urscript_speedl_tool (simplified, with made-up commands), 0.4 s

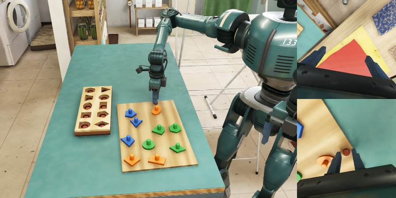R 34 721 1148, -1 100 1, 20 -1 98, 30. L 360 516 570, 0 100 0, 69 0 -73, 110. Base. Camera 755, 0 53 85, 100 0 0

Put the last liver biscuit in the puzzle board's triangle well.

right: speedl(in_tool([0.000, -0.001, 0.013, 0.00, -0.02, 0.00]), a=5)
right: rq_move(186)
left: speedl(in_tool([0.000, 0.000, 0.000, 0.00, 0.00, 0.00]), a=5)
left: rq_move(0)
set_base([0.000, 0.000, 0.000])
